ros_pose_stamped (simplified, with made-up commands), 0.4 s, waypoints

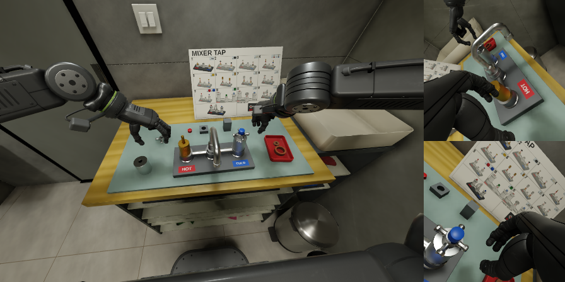R 447 -187 143, 0 0 -100, 100 -1 0, 20, tips 13 23 105, 20 56 105, 5 56 105, -8 34 55, -18 33 50. L 422 132 142, 0 0 -100, -12 99 0, 55, tips 13 -6 104, 20 -73 106, 5 -73 105, -9 -34 55, -18 -33 50. Base. Head -6 48. Camera 132 -8 445, 67 -7 -74, -10 -99 0
right_pose: {position: {x: 0.4469, y: -0.1874, z: 0.1431}, orientation: {x: -0.710, y: -0.704, z: 0.000, w: 0.000}}
right_gripper: {position: 0.0203}
right_thumb: {thumb_x: 0.0128, thumb_y: 0.0227, thumb_z: 0.1045}
right_index: {index_x: 0.0200, index_y: 0.0555, index_z: 0.1053}
right_middle: {middle_x: 0.0055, middle_y: 0.0558, middle_z: 0.1051}
right_ring: {ring_x: -0.0081, ring_y: 0.0337, ring_z: 0.0554}
right_little: {little_x: -0.0179, little_y: 0.0326, little_z: 0.0502}
left_pose: {position: {x: 0.4220, y: 0.1319, z: 0.1422}, orientation: {x: 0.059, y: -0.998, z: 0.000, w: 0.002}}
left_gripper: {position: 0.0547}
left_thumb: {thumb_x: 0.0126, thumb_y: -0.0056, thumb_z: 0.1044}
left_index: {index_x: 0.0202, index_y: -0.0728, index_z: 0.1056}
left_middle: {middle_x: 0.0052, middle_y: -0.0731, middle_z: 0.1053}
left_ring: {ring_x: -0.0086, ring_y: -0.0339, ring_z: 0.0552}
left_little: {little_x: -0.0183, little_y: -0.0327, little_z: 0.0497}
base: {forward: 0.0000, left: 0.0000, turn_left: 0.000}
head: {pan: -0.100, tilt: 0.836}

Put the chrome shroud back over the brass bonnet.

right_pose: {position: {x: 0.4468, y: -0.1871, z: 0.1431}, orientation: {x: -0.710, y: -0.704, z: 0.000, w: 0.000}}
right_thumb: {thumb_x: 0.0133, thumb_y: 0.0228, thumb_z: 0.1048}
right_index: {index_x: 0.0199, index_y: 0.0560, index_z: 0.1051}
right_middle: {middle_x: 0.0055, middle_y: 0.0556, middle_z: 0.1051}
right_ring: {ring_x: -0.0081, ring_y: 0.0338, ring_z: 0.0555}
right_little: {little_x: -0.0177, little_y: 0.0327, little_z: 0.0500}
left_pose: {position: {x: 0.4080, y: 0.1929, z: 0.0800}, orientation: {x: 0.190, y: -0.982, z: -0.003, w: 0.002}}
left_gripper: {position: 0.0551}
left_thumb: {thumb_x: 0.0126, thumb_y: -0.0053, thumb_z: 0.1044}
left_index: {index_x: 0.0202, index_y: -0.0730, index_z: 0.1056}
left_middle: {middle_x: 0.0052, middle_y: -0.0733, middle_z: 0.1053}
left_ring: {ring_x: -0.0087, ring_y: -0.0335, ring_z: 0.0553}
left_little: {little_x: -0.0181, little_y: -0.0328, little_z: 0.0490}
base: {forward: 0.0000, left: -0.0001, turn_left: 0.000}
